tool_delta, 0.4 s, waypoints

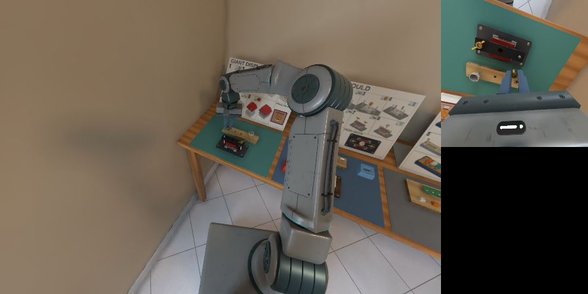R 38 536 590, -1 100 -1, -99 -1 10, 13. Base. Camera 635, 0 76 65, 100 0 0

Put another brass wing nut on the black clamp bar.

R519512513500501472487 B500500500
